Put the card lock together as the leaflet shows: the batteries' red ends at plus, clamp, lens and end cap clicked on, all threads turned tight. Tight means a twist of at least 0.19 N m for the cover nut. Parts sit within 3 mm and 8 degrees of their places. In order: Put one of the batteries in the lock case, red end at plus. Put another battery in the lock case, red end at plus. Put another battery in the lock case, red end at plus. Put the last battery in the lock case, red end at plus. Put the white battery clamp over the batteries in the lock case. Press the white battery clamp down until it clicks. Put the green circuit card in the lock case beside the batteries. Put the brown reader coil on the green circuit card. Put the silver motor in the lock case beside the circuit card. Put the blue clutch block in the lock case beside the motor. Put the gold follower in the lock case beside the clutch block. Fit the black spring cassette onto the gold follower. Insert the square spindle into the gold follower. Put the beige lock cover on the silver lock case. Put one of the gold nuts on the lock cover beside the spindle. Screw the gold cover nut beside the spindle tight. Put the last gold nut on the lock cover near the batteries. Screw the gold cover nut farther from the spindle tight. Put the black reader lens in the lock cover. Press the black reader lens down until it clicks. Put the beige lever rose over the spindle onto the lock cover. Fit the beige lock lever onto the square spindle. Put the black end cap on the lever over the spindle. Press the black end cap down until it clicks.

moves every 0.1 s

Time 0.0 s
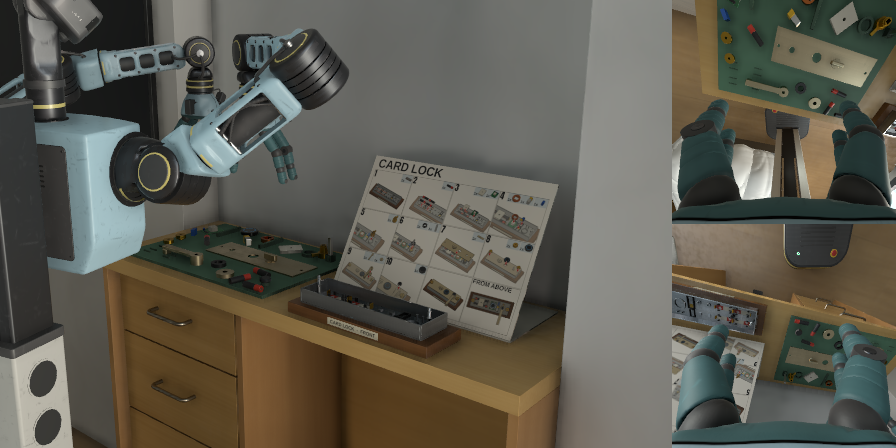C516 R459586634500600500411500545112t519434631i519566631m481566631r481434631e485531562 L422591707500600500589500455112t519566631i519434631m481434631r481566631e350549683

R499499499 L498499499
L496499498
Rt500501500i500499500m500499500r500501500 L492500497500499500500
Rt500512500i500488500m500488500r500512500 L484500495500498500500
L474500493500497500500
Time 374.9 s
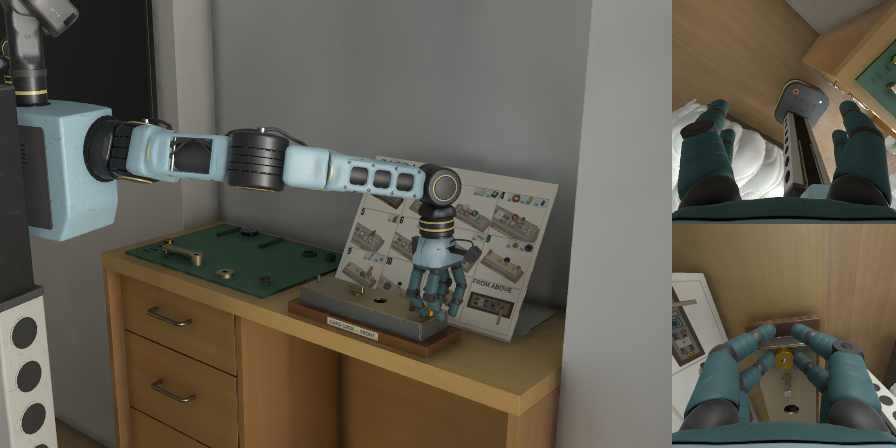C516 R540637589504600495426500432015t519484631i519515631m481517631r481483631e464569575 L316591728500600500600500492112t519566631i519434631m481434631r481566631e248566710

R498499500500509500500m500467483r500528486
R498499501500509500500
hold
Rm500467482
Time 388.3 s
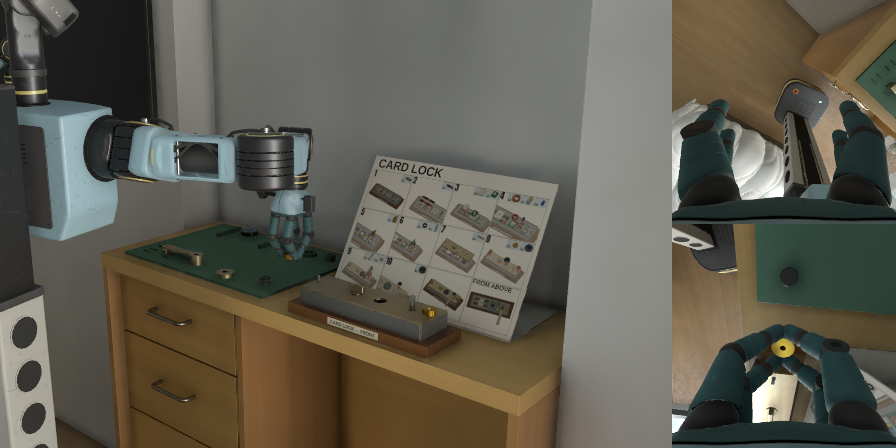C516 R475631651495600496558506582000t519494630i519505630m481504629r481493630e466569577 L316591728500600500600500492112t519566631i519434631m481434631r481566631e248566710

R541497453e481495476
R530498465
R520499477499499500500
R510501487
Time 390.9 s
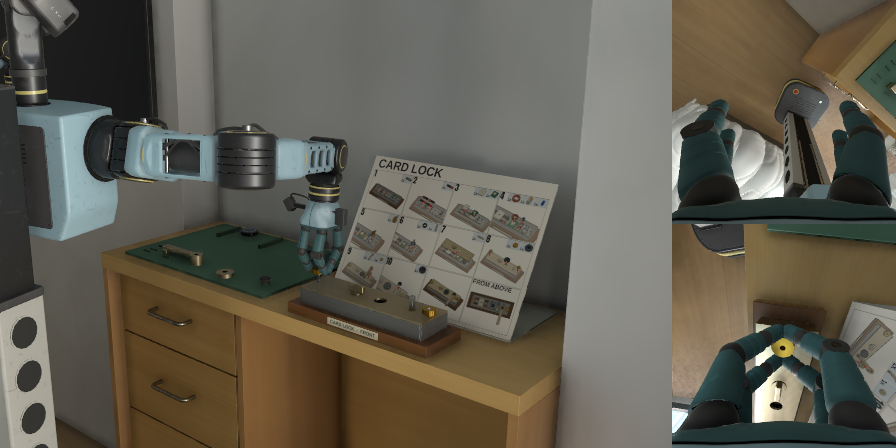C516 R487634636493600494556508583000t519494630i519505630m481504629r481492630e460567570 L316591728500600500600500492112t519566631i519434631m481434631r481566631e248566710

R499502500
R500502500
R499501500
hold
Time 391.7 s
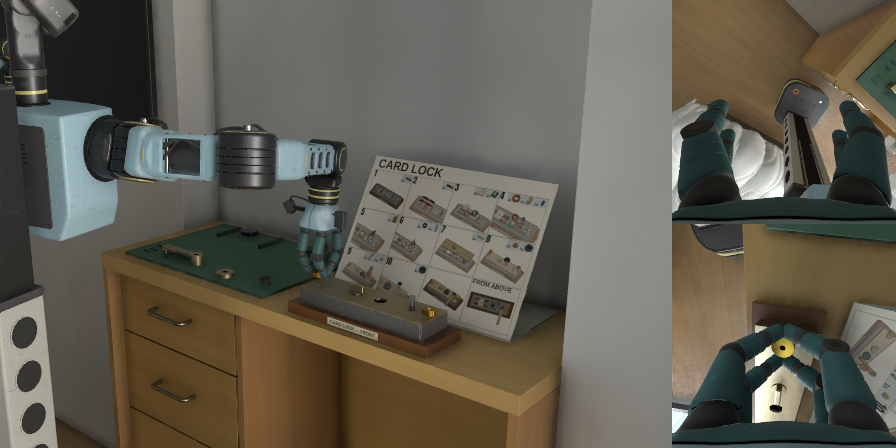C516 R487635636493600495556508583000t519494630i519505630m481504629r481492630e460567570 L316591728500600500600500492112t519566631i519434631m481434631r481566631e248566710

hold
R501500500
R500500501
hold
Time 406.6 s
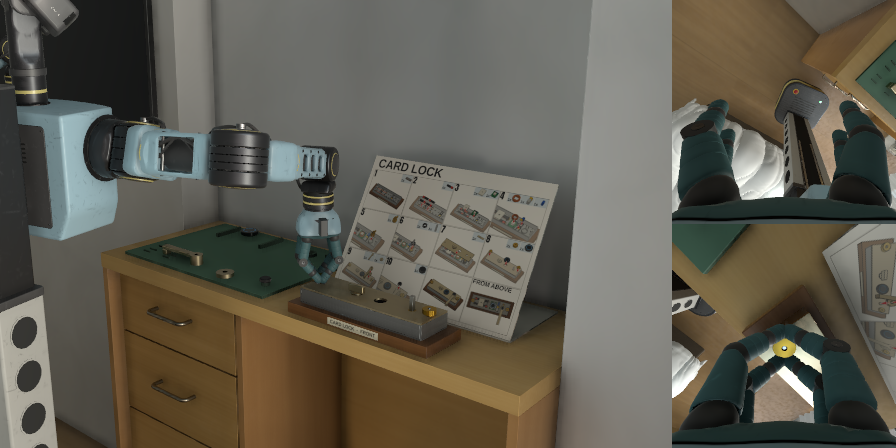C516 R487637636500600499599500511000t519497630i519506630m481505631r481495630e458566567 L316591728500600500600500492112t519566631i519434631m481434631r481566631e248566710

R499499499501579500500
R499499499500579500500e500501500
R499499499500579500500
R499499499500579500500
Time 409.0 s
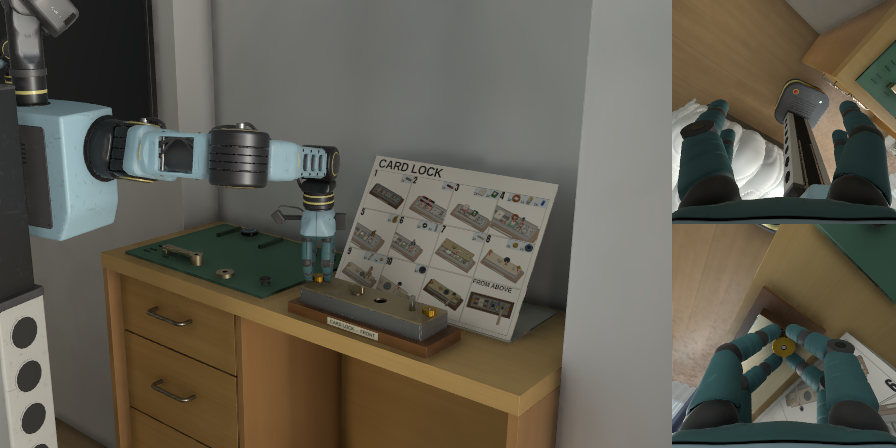C516 R487637636500600500511500599006t518489631i519511631m481511631r481489630e458566567 L316591728500600500600500492112t519566631i519434631m481434631r481566631e248566710

Rt500499500
Ri500501500
hold
hold
R499499499500476500500e499503498
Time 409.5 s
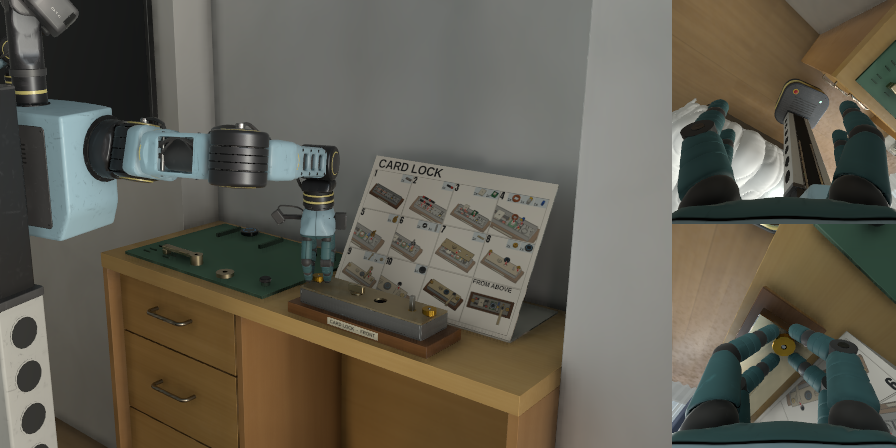C516 R487637636500600500512500599009t518488631i519513631m481512631r481487631e457566567 L316591728500600500600500492112t519566631i519434631m481434631r481566631e248566710

R499499499500451500500
R499499500500431500500
R499499499500424500500
R499499500500422500500e500500500
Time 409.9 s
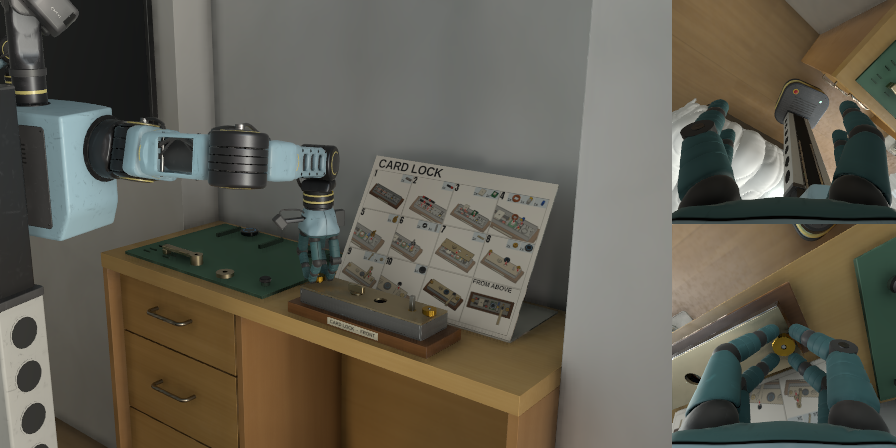C516 R487637636500600500451500587009t518488631i519513631m481512631r481487631e457566567 L316591728500600500600500492112t519566631i519434631m481434631r481566631e248566710

R500499499500421500500
R500500500500421500500
R500500499500421500500e501502501
R499500499500421500500
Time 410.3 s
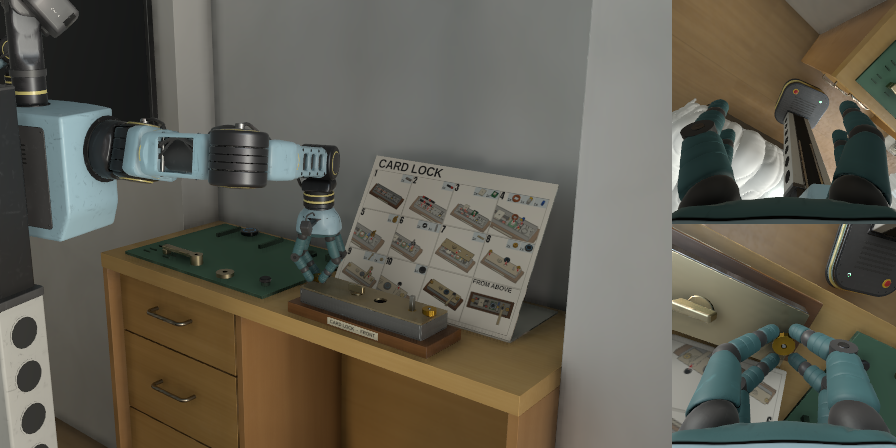C516 R487637636500600500401500517009t518488631i519513631m481512631r481487631e457566567 L316591728500600500600500492112t519566631i519434631m481434631r481566631e248566710

R499499499500421500500
R499499499500420499500e499501499
R499499500500421500500
R499499500500421500500
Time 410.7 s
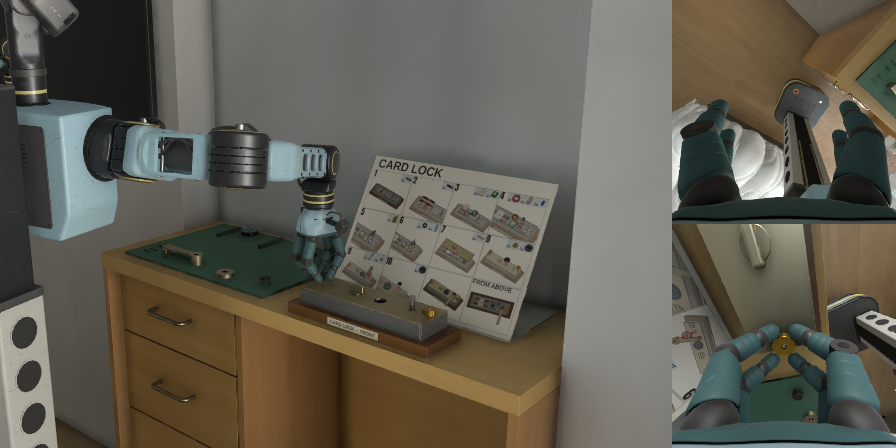C516 R487637636500600500426500433009t518488631i519513631m481512631r481487631e457567567 L316591728500600500600500492112t519566631i519434631m481434631r481566631e248566710

R499500499500421500500e500502500
R499500499500421500500
R499499499501421500500
R499499499500421500500
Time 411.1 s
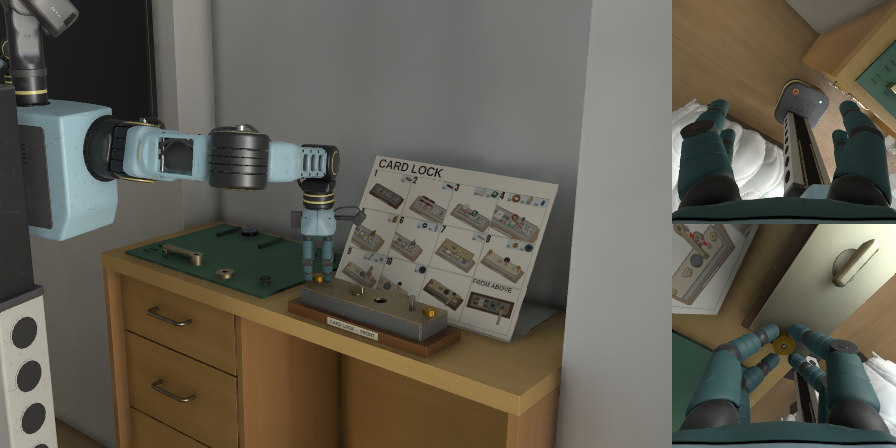C516 R487637636500600500505500400009t518488631i519513631m481512631r481487631e457567567 L316591728500600500600500492112t519566631i519434631m481434631r481566631e248566710

R499499499500421500500e499499499
R499500499500421500500
R500500500500421500500
R500499500500421500500e500502499
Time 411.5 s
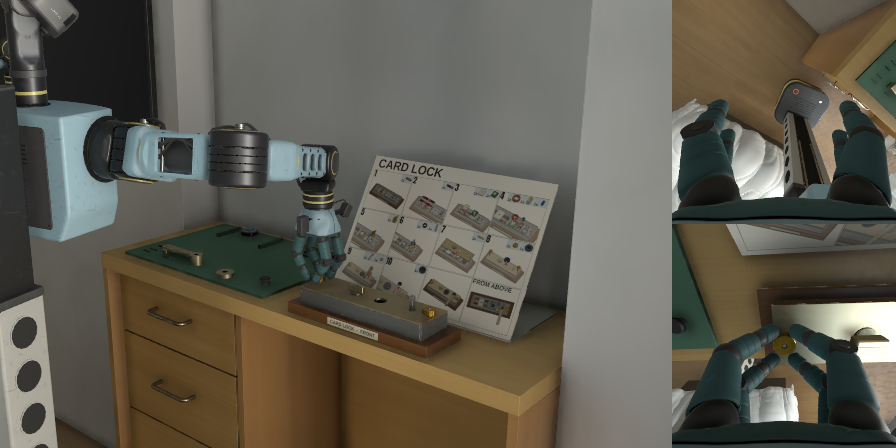C516 R487637636500600500581500441009t518488631i519513631m481512631r481487631e457566567 L316591728500600500600500492112t519566631i519434631m481434631r481566631e248566710

R500499499500421500500
R499499499500421500500
R499500499500421500500t500505500i500495500m500496500r500504500e500502500
R499501499500421500500
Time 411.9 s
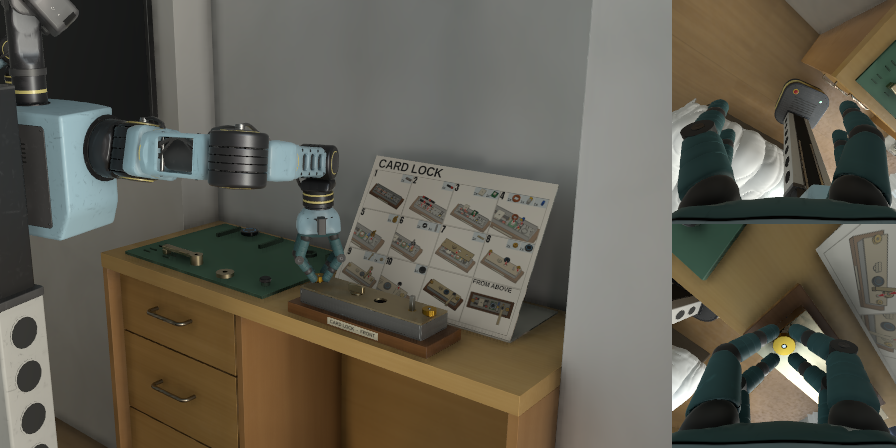C516 R487637636500600500597500526008t518488631i519512631m481512631r481487631e457567567 L316591728500600500600500492112t519566631i519434631m481434631r481566631e248566710

R499501500500425500500
R500501499500445500500t500505500i500495500m500496500r500504500
R500501500i500495500m500501500r500504500
R499501499500488500500r500504500
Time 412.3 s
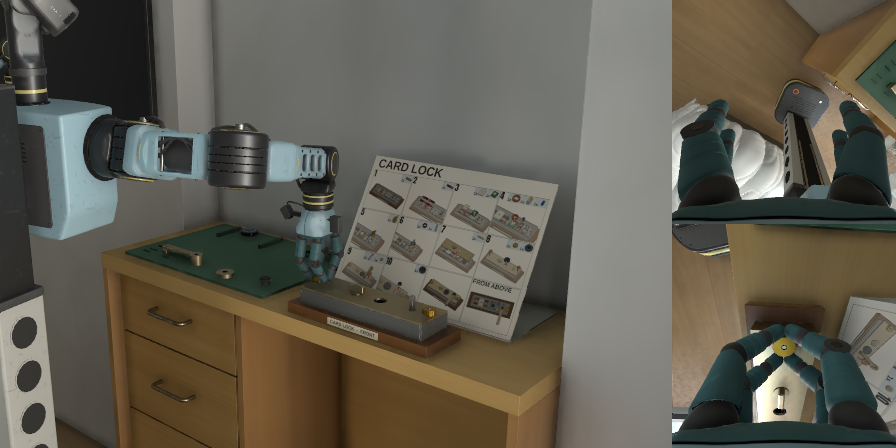C516 R487637636500600500559500581000t518494631i519508631m481508631r481492631e457566567 L316591728500600500600500492112t519566631i519434631m481434631r481566631e248566710

R499500500500501500500i500498499m500499500r500501500
R499500499500524500500t500510495i500485492m500485494r500512494
R500499500500549500500t500514492i500479488m500479490r500518490e501502501
R499500499500568500500t500515492i500478487m500479489r500520489
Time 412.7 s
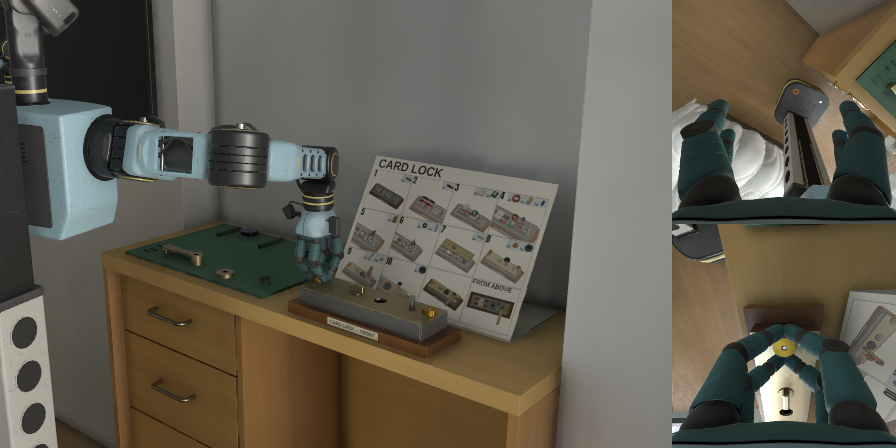C516 R487637636500600500573500569000t518495631i519506631m481506630r481495630e457566567 L316591728500600500600500492112t519566631i519434631m481434631r481566631e248566710

R499499500500576500500t500517490i500475484m500476486r500523486
R499499499500578500500t500519489i500471481m500473483r500526483e500500500
R499499499501579500500t500521487i500468478m500470479r500529480
R499499499501579500500t500523485i500466474m500467476r500532476e499503499
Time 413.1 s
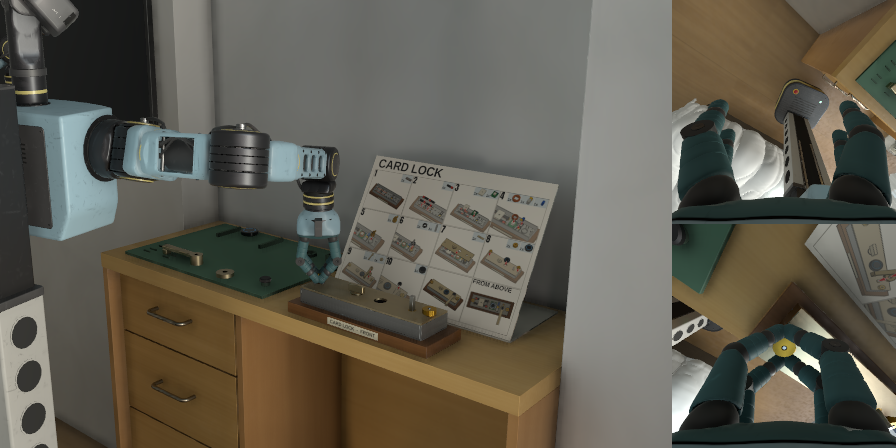C516 R487637636500600500599500489000t519496630i519505631m481505630r481495630e458566567 L316591728500600500600500492112t519566631i519434631m481434631r481566631e248566710

R499499499500579500500t500526483i500463471m500464472r500534473
R499499499500579500500
R499499499500579500500
R499499499500579499500m500465472e499501499
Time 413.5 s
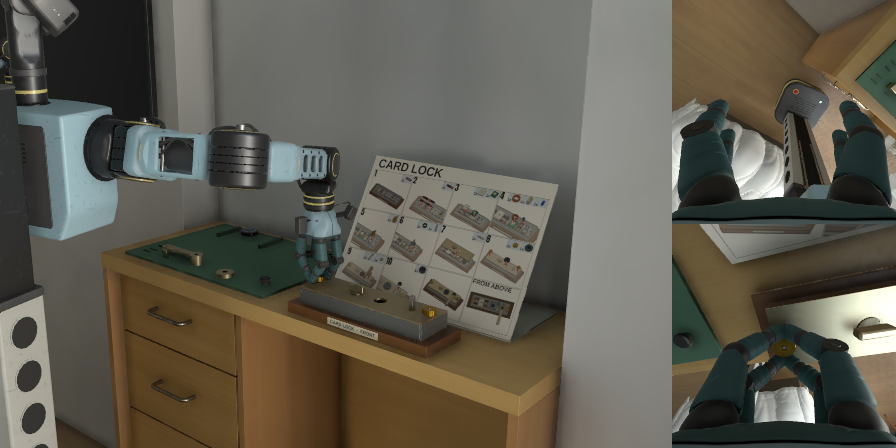C516 R487637636500600500554500416000t519496630i519505631m481505630r481496630e457566567 L316591728500600500600500492112t519566631i519434631m481434631r481566631e248566710

R499499499500579499500
R499499500500579500500
R499499499500579500500
R499499500500580500500e500500499
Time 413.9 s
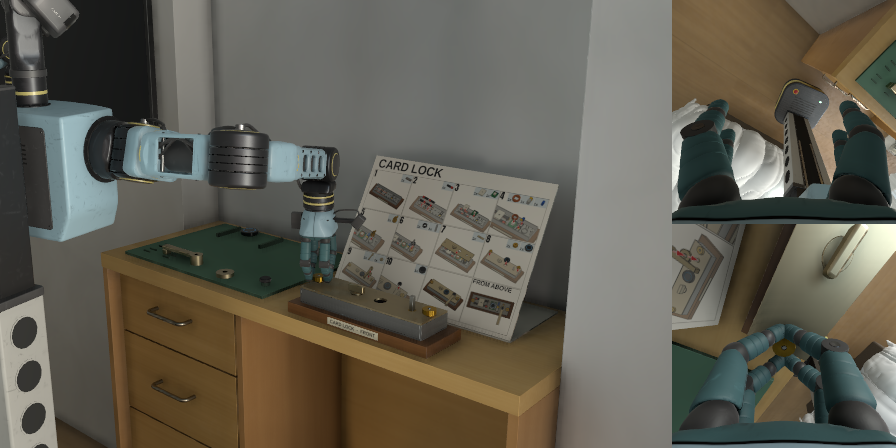C516 R487637636500600500469500405000t519496630i519505631m481505630r481496630e457566567 L316591728500600500600500492112t519566631i519434631m481434631r481566631e248566710

R499499499500579500500
R499499499500579500500
R499499499500579500500e500501500
R499499500500579500500
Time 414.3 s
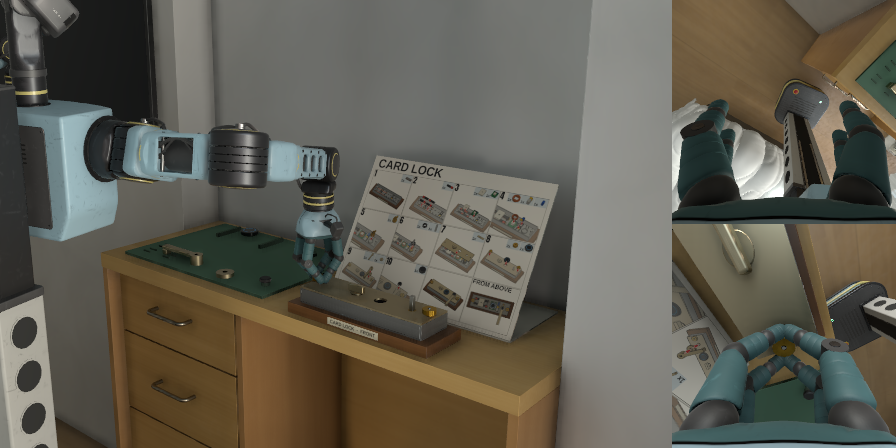C516 R487637636500600500406500465000t519496630i519505631m481505630r481496630e457566567 L316591728500600500600500492112t519566631i519434631m481434631r481566631e248566710

R499499500500579500500
R499499500500579500500e500501499
R499499499500580500500
R499499499500580500500
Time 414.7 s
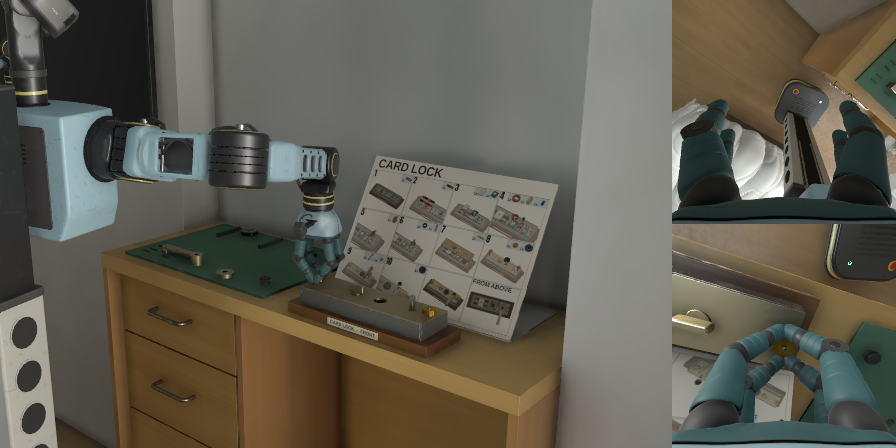C516 R487638636500600500414500551000t519496630i519505631m481505630r481496630e457567567 L316591728500600500600500492112t519566631i519434631m481434631r481566631e248566710

R499499499500579500500t500525483i500464471m500465473e500501500
R499499499500579500500t500518489i500472481m500473482r500526482
R499499499500575500500t500504497i500491494m500491495r500508495
R499498499501555500500t499493501i500505500m500506501r500494501
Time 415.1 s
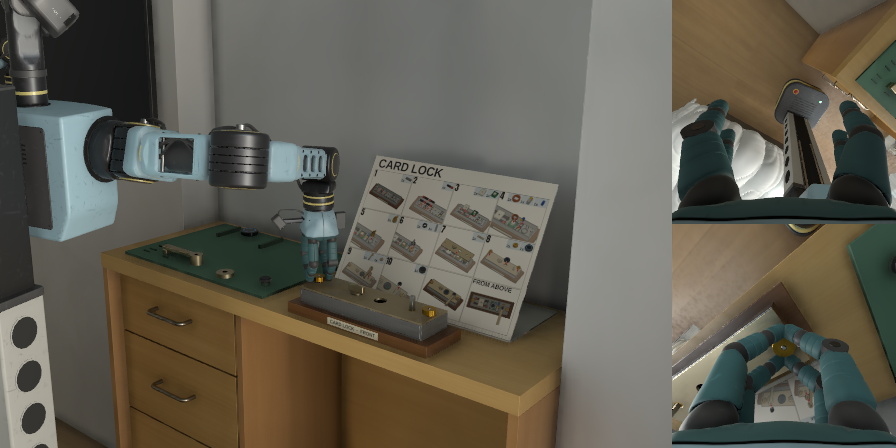C516 R487638636500600499485501599000t519495630i519505631m481506630r481495630e458567567 L316591728500600500600500492112t519566631i519434631m481434631r481566631e248566710

Rt499492501i500507501m500507501r500492501
R499498499
R499498499500503500500i500505501r500494501
Rt500499500r500497500
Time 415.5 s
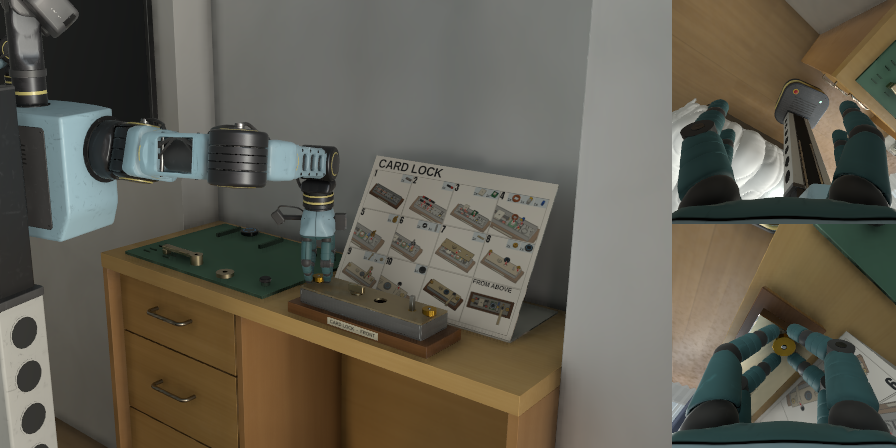C516 R487637636500600500512500599008t518488631i519511631m481512631r481488631e457566567 L316591728500600500600500492112t519566631i519434631m481434631r481566631e248566710

Rr500499500
hold
hold
R499499500500475500500e500503499
R499499500500450500500
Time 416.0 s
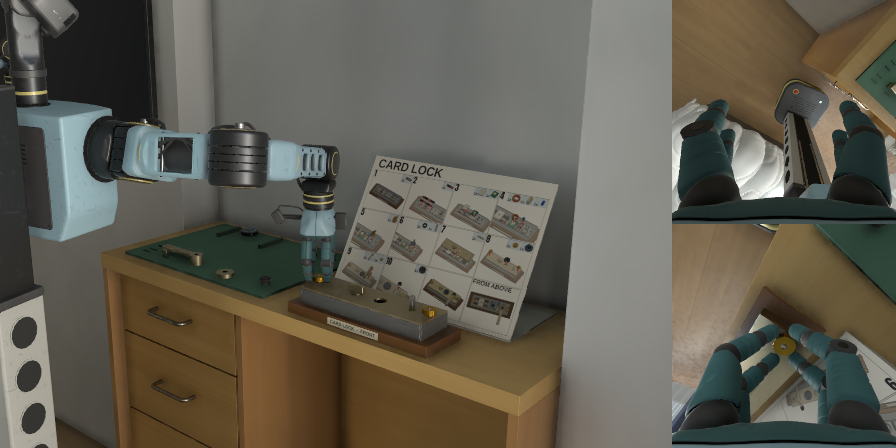C516 R487637636500600500507500600010t518487631i519513631m481513631r481487631e457566567 L316591728500600500600500492112t519566631i519434631m481434631r481566631e248566710

R499499500500431500500
R499499500500424500500e501502501
R499499500500422500500
R500499500500421500500
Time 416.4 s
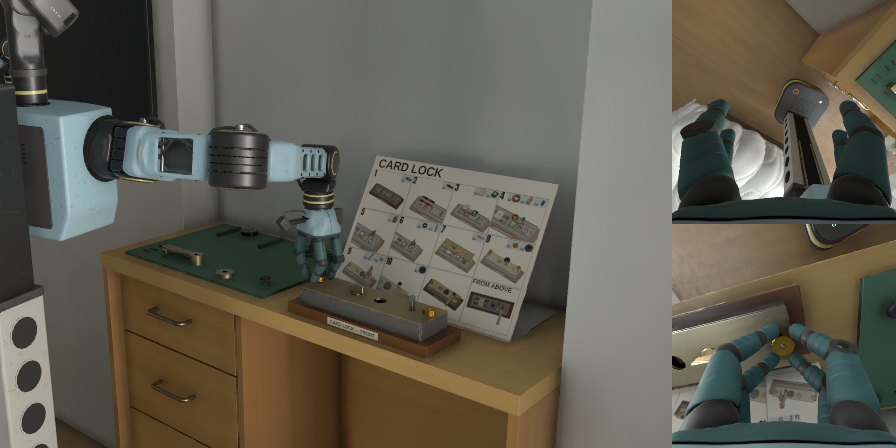C516 R487637636500600500433500574010t518487631i519513631m481513631r481487631e457567567 L316591728500600500600500492112t519566631i519434631m481434631r481566631e248566710

R499500499500421500500e500500500
R499500499500421499500
R499499499500421499500
R499499499500421499500e499500499
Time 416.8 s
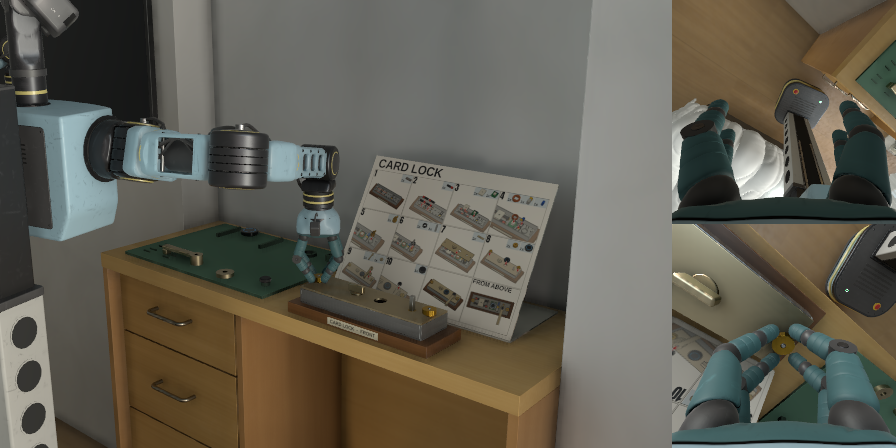C516 R487637636500600500400500494010t518487631i519513631m481513631r481487631e457566567 L316591728500600500600500492112t519566631i519434631m481434631r481566631e248566710

R500499499500421500500
R500499499500421500500
R500499499500421500500e500501500
R499500499500421500500
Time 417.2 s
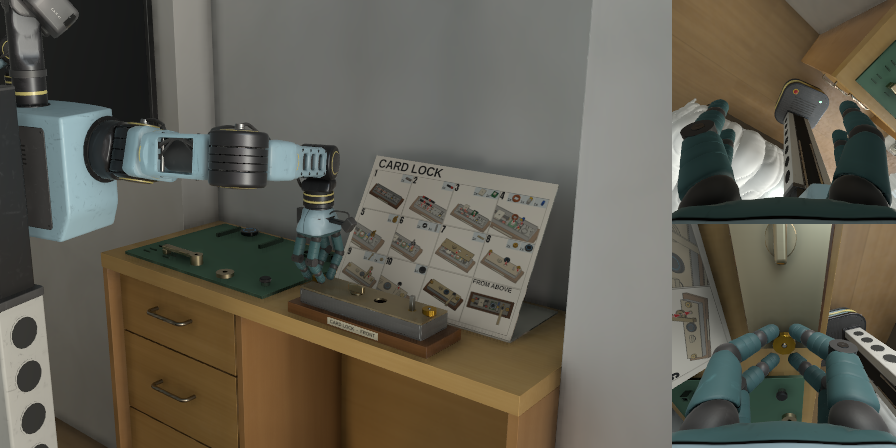C516 R487637636500600500442500419010t518487631i519513631m481513631r481487631e457566567 L316591728500600500600500492112t519566631i519434631m481434631r481566631e248566710

R499500499500421500500
R499500500500421500500e500501499
R499499500500420500500
R499499500500420500500
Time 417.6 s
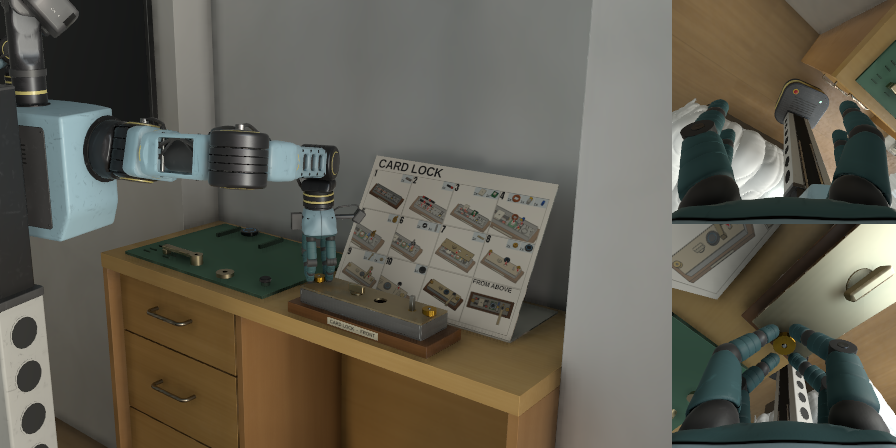C516 R487637636500600500527500404010t518487631i519513631m481513631r481487631e458567567 L316591728500600500600500492112t519566631i519434631m481434631r481566631e248566710

R499499499500421500500e500501500
R499499499500421500500
R499499499500421500500
R499500499500421500500e500501500
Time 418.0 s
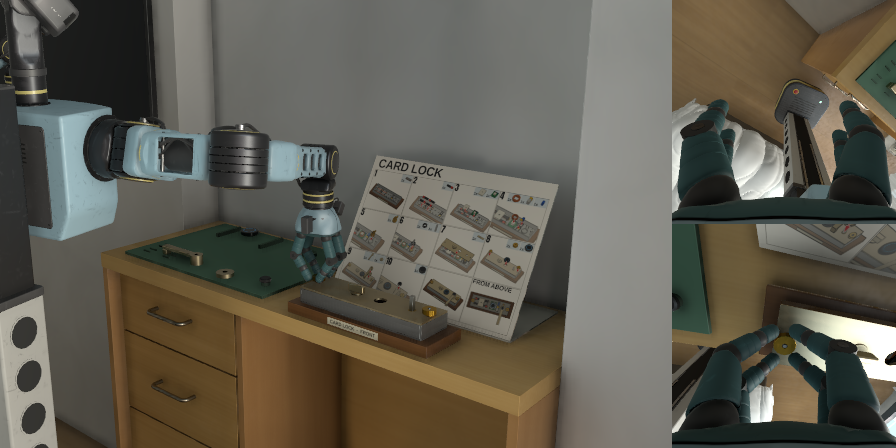C516 R487637636500600499592500461010t518487631i519513631m481513631r481487631e457567567 L316591728500600500600500492112t519566631i519434631m481434631r481566631e248566710

R500500499500421500500
R500500500500421500500t500505500i500494500m500495500r500504500
R500500499500421500500e500503500
R499501499500425500500t500505500m500495500r500505500
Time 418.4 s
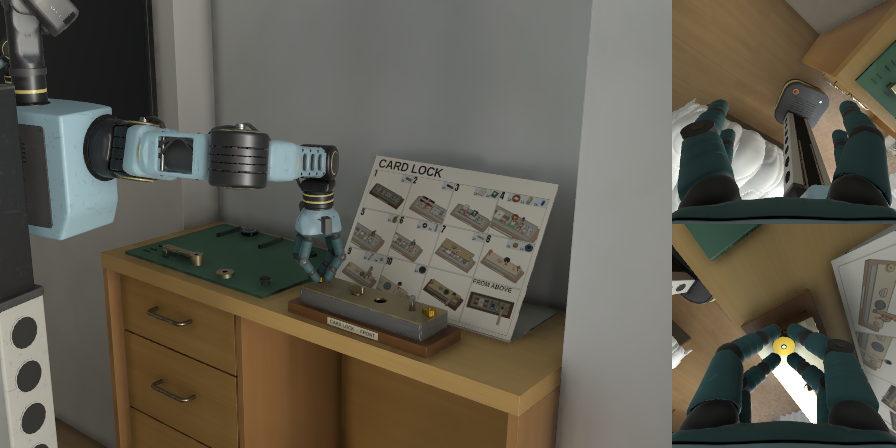C516 R487637636501600500588500547003t518491631i519510631m481510631r481489631e457567567 L316591728500600500600500492112t519566631i519434631m481434631r481566631e248566710

R499501499500446500500t500505500i500494500m500495500r500505500
R499501500500470500500m500499500r500505500
Rt500501499i500498499m500499499r500501499
R499500500500501500500t500512494i500482490m500483491r500516492
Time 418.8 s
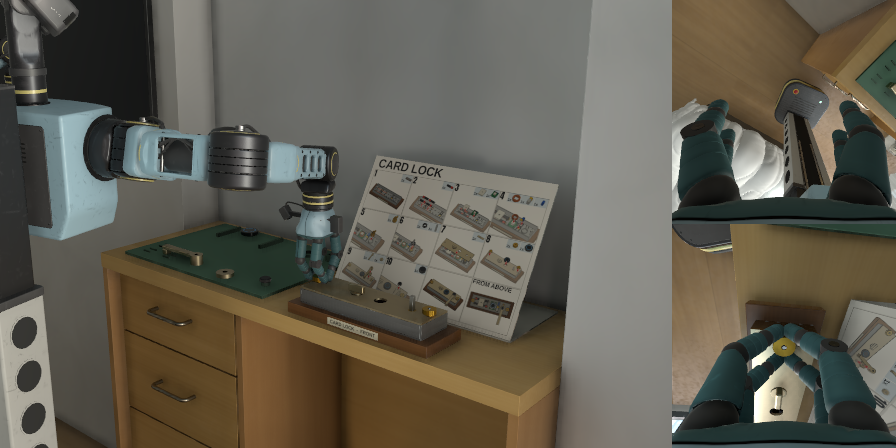C516 R487637636500600500557500582000t518493632i519507632m481508631r481493631e457567567 L316591728500600500600500492112t519566631i519434631m481434631r481566631e248566710

R499500499500524500500t500520488i500471481m500471482r500527483
R499499499500548500500t500515493i500478488m500479489r500520490
R499499500500567500500t500516492i500476486m500477487r500522488e501501501
R499499500500576500500t500518490i500472483m500473484r500525485
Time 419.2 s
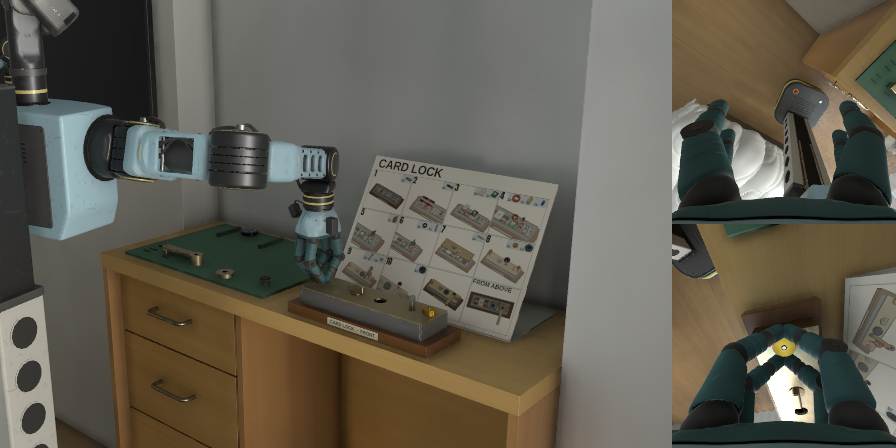C516 R487637636500600500585500553000t518495631i519505631m481505631r481495630e458567567 L316591728500600500600500492112t519566631i519434631m481434631r481566631e248566710

R499499500501579500500t500521488i500469479m500470480r500528481
R499499499501579500500t500523486i500466475m500467476r500531477
R499499499501579500500t500526483i500464471m500464472r500534473e498501498
R499499500500579500500t500527482i500462469m500463470r500535471
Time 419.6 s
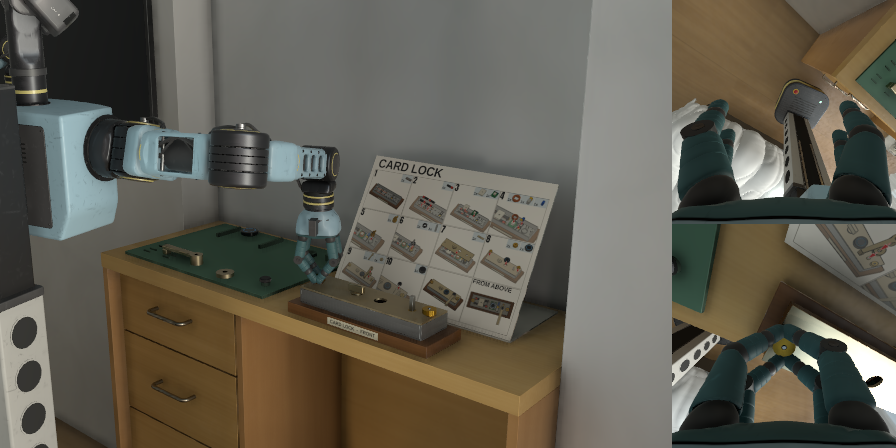C516 R487637636500600500595500468000t518495631i519505631m481505631r481495630e457566567 L316591728500600500600500492112t519566631i519434631m481434631r481566631e248566710

R499499500500579500500r500535472
R499499500500579500500e501501501
R499499500500579500500
R499499499500579500500t500525483i500464470
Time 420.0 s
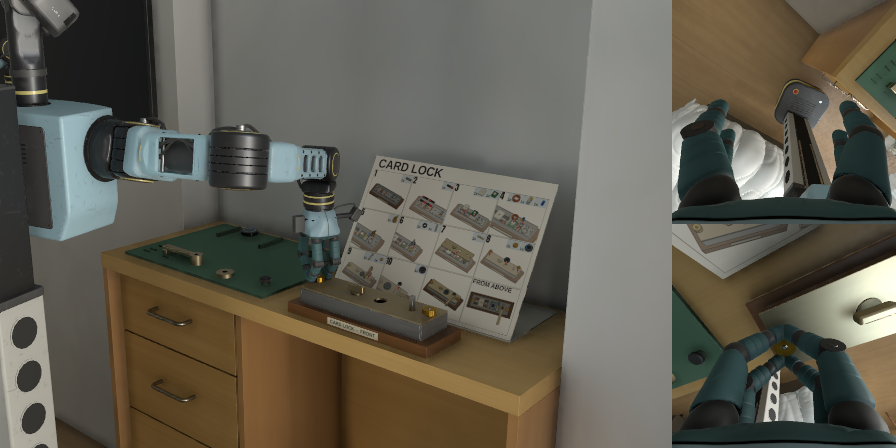C516 R487637636500600500534500406000t518497630i519503631m481505631r481496630e457567567 L316591728500600500600500492112t519566631i519434631m481434631r481566631e248566710

R499499499500579500500e500502500
R499499499500579500500
R499499500500580500500
R499499500500580500500
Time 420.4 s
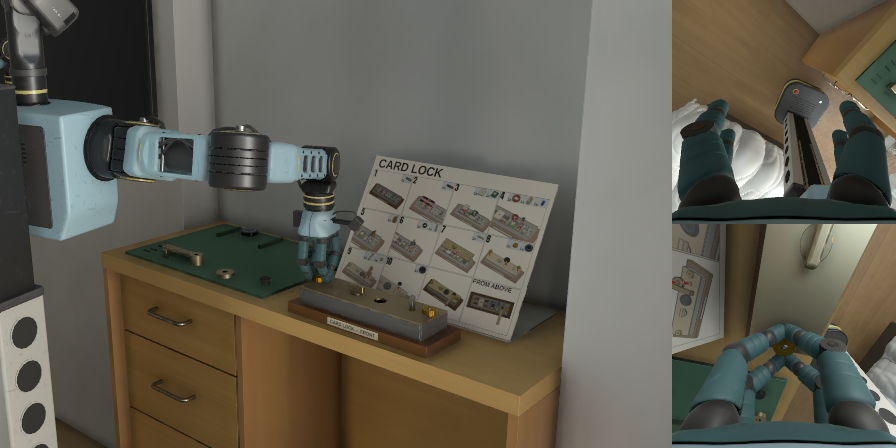C516 R487637636500600500448500414000t518496630i519505631m481505631r481496630e457567567 L316591728500600500600500492112t519566631i519434631m481434631r481566631e248566710

R499499500500579500500e500500500
R498499499500579500500
R498499500500579500500
R499499500500579500500e501502501
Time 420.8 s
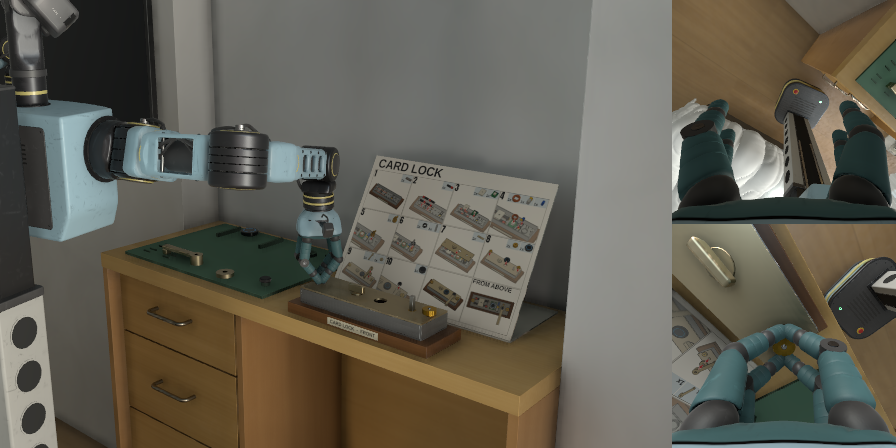C516 R487637636500600500401500487000t519496630i519505631m481505631r481496630e457567567 L316591728500600500600500492112t519566631i519434631m481434631r481566631e248566710

R499499500500579500500
R499499500500579500500
R499500500500579500500e501501501
R499500500500580500500t500523485m500463471
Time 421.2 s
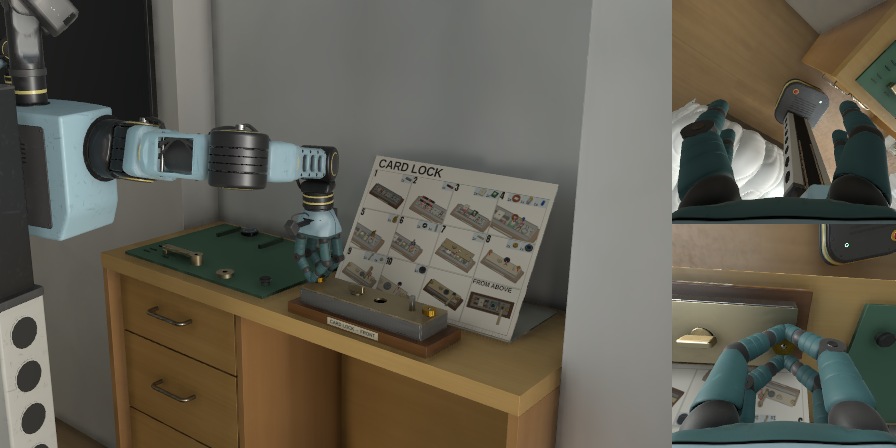C516 R487637636500600500427500569000t519498629i519504631m481504630r481498629e457567567 L316591728500600500600500492112t519566631i519434631m481434631r481566631e248566710

R499500499500580500500t500516490i500471479m500473481r500525482
R500500498500575500500t500501498i500490493m500491494r500506496e500501500
R500499497500554500500t500490502i500507499m500506499r500491501
R499498497501531500500t500489503i500507500m500506500r500489503
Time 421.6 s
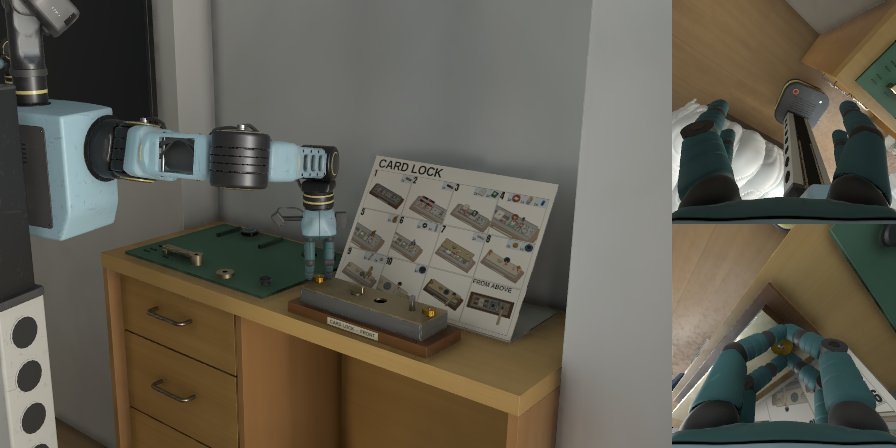C516 R488637637500600500501500600000t519496628i519506631m481508631r481498628e458567567 L316591728500600500600500492112t519566631i519434631m481434631r481566631e248566710

Ri500506500r500490503
Rt500495501r500494502
hold
Rm500501500
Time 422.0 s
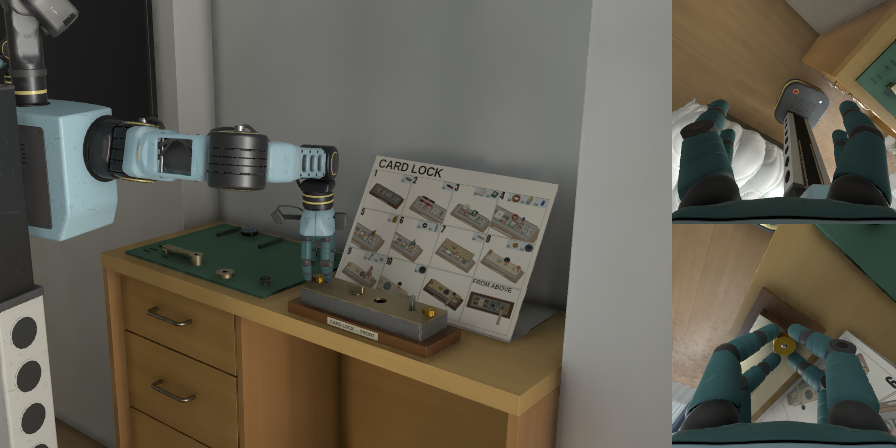C516 R487637636500600500512500599009t519488631i519512631m481512631r481488631e457567567 L316591728500600500600500492112t519566631i519434631m481434631r481566631e248566710

hold
hold
R499494499
R499489499
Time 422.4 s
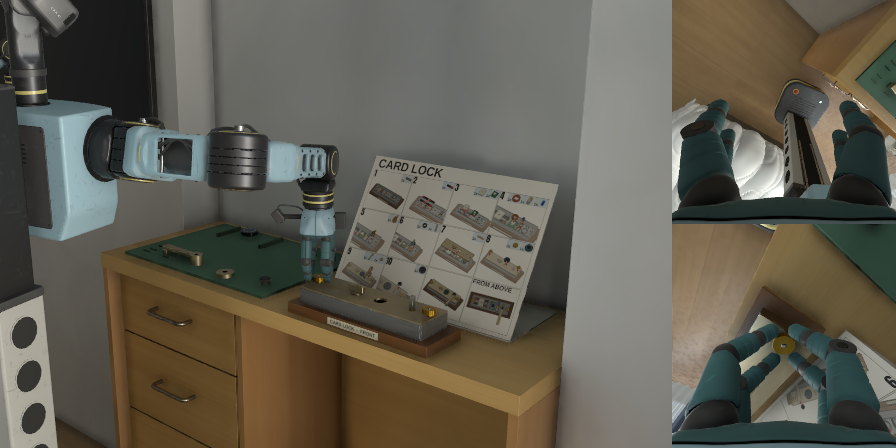C516 R487636636500600500512500599009t519487631i519512631m481512631r481488631e457567567 L316591728500600500600500492112t519566631i519434631m481434631r481566631e248566710

R499484500
R499483500500498500500
R499487500500489500500
R499493500500477501500t500494500i500507500m500507500r500493500
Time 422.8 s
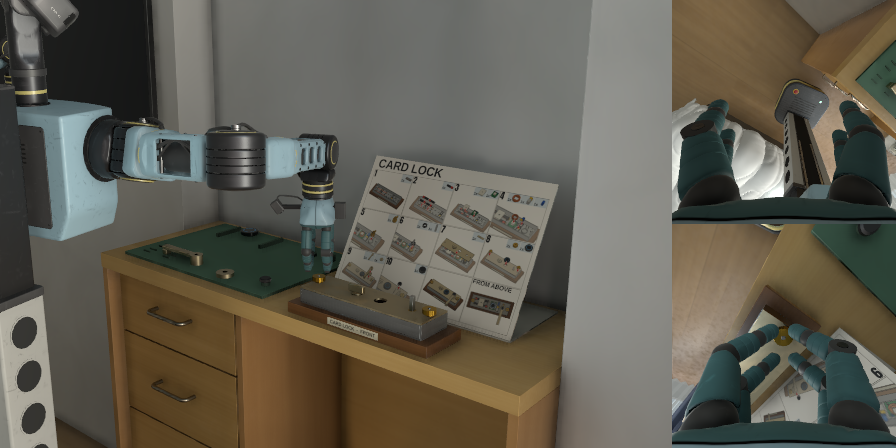C516 R487631636500600500506500600009t519487631i519512631m481512631r481488631e457567566 L316591728500600500600500492112t519566631i519434631m481434631r481566631e248566710

R499498500499463501500t500487500i500513500m500513500r500487500
R499500500499452501500e502503501
R498500500499445500500
R498500500500443500500r500496500
